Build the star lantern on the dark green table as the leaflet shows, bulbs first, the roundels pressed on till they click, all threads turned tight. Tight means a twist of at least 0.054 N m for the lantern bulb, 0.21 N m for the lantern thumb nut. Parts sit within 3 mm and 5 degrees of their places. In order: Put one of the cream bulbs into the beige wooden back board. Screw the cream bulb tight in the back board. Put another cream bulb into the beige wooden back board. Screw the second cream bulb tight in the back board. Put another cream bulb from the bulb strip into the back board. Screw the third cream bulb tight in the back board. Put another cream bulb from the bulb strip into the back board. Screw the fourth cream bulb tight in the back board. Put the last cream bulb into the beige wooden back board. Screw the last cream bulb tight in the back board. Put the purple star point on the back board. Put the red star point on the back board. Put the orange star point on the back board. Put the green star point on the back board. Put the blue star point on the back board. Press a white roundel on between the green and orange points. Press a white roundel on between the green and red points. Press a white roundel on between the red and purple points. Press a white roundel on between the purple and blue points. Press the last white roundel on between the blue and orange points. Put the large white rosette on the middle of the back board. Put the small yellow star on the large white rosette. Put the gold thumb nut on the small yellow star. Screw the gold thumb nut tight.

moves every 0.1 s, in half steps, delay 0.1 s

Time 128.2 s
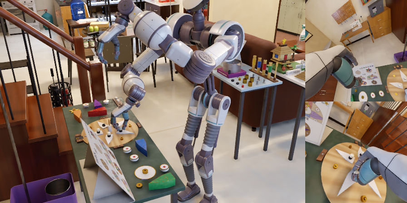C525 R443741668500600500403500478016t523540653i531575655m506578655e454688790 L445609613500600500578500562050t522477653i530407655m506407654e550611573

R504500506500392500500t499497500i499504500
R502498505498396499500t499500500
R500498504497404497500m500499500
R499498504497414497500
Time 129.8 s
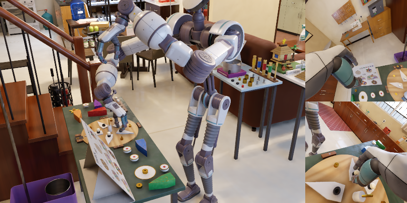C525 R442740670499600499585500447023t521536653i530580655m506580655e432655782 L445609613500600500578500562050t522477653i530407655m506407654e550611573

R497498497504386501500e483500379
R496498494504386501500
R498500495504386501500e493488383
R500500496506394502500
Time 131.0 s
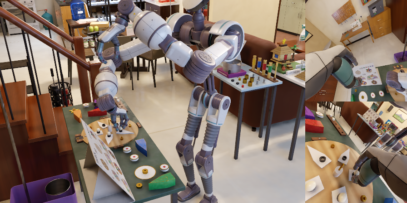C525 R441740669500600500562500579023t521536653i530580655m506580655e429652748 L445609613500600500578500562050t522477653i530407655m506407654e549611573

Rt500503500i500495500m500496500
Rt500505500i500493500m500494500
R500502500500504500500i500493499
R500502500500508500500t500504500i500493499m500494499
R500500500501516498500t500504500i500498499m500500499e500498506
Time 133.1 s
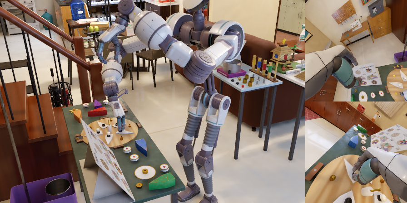C525 R443741669501600501517501401009t521543653i531570655m505574655e438656803 L445609613500600500578500562050t522477653i530407655m506407654e550611573

R501500503497564501500
R500500500499564502500t504516495
R500500500499566502500
R498500499499578502500
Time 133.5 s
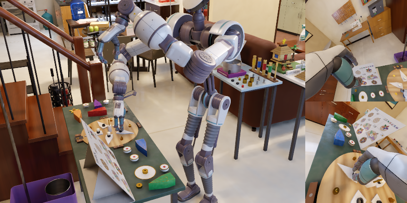C525 R444741669501600500470501404009t520544653i531570654m505575655e444666806 L445609613500600500578500562050t522477653i530407655m506407654e550611573

R498500499501588503500
R496498499501598503500t505516495i499490497m501489496e535584449
R496498500501606503500
R493498502501602503500i499494498m501486495e536588415
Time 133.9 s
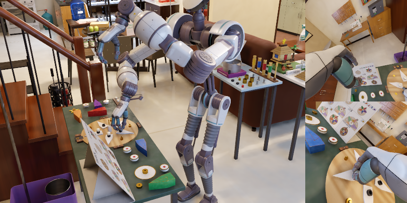C525 R444741668502600499418501442005t523546652i531565653m506577656e452683796 L445609613500600500578500562050t522477653i530407655m506407654e550611573

R494502504504588501500e522564412
R496500505506572502500t501513495i499499499m501484494
R495498507506556502500e516536438
R499500508504536501500e512522459
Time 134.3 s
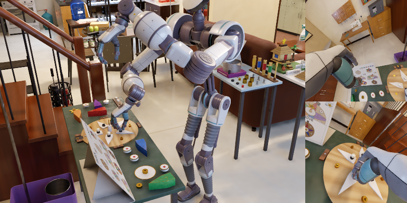C525 R443741667501600499400501499003t523546652i530562652m506578656e457695781 L445609612500600500578500562050t522477653i530407655m506407654e549611573

R499500508504516501500
Rt501514496i500502501
R500500511m500482492
Rm500484493
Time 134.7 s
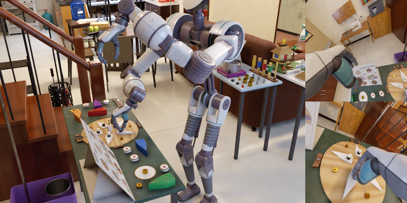C525 R443741667500600499400500509003t523546652i530561652m507578657e458696778 L445609612500600500578500562050t522477653i530407655m506407654e550611573

Rt500506498i500501501m500492497
Rt500499500i500500499m501500500
Ri500501500m501501500
Rt500499500
Ri500502500m500501499
Rt500499499i500503500m500501499
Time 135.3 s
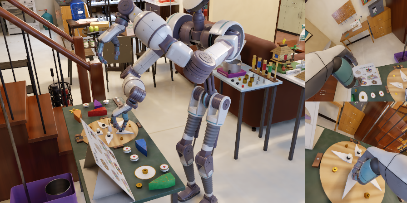C525 R443740667500600500400500510006t523544653i530561651m507580657e458696778 L445609613500600500578500562050t522477653i530407655m506407654e550611573

R498490510t500495500i500509501m500504499
R498474510t499490500i499518502m499506498
R494456519500492500500t499487501i499526503m499509498
R494444532500476500500t499489501i499529503m499505499
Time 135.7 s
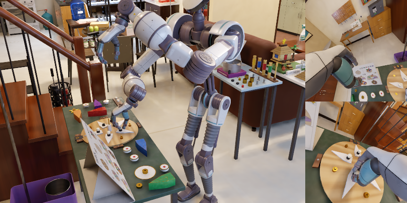C525 R443736669500600500400500508026t522535653i530577653m506586655e456694780 L445609613500600500578500562050t522477653i530407655m506407654e549611573

R493450551500456500500i500513502m500502500e483452592
R487464577500440500500i500501501m500499500e507450640
R485480593501432498500i500495500e532448670
R486488595500430500500m500499500e543438670
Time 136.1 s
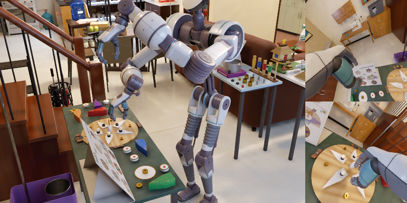C525 R440728683500600501405500468039t522529653i530589655m506588655e457684806 L445609613500600500578500562050t522477653i530407655m506407654e549611573

R485494591498428499500e545424658
R487500587498428499500e542410644
R485500582498430499500e535398624
R486502578498430499500e524390602
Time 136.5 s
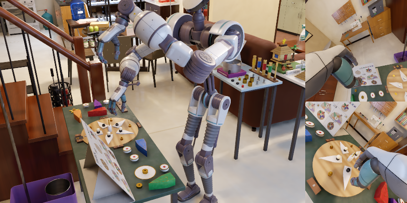C525 R438727702500600501434501425039t522528653i530588654m506587655e465666836 L445609613500600500578500562050t522477653i530407655m506407654e550611573

R487502577498430499500e513386581
R487504570498436499500e501390556
R487500559498446499500e485388533
R489502554499450497500e476392516
